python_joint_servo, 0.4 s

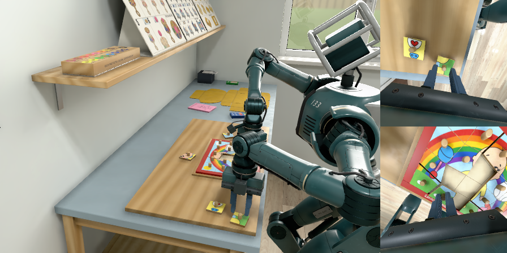R joints 115 3 -109 108 -69 67 49, 321 50 837, -1 0 -100, 73 -68 -1, 11. L joints 115 91 -112 128 -89 92 -58, 316 372 835, 1 0 -100, -99 10 -1, 30. Torso joints 256. Base. Camera 262 1169 1409, 24 -90 -38, -97 -26 2
right.servo_j([2.009, 0.060, -1.910, 1.887, -1.207, 1.162, 0.856])
right.gripper.move(0.011)
left.servo_j([2.010, 1.589, -1.961, 2.242, -1.548, 1.608, -1.021])
left.gripper.move(0.030)
torso.move(0.256)
base.move(0.000, 0.000, 0.000)

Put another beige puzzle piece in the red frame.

right.servo_j([1.996, 0.038, -1.919, 1.884, -1.222, 1.147, 0.875])
right.gripper.move(0.000)
left.servo_j([1.974, 1.593, -1.982, 2.246, -1.584, 1.562, -1.021])
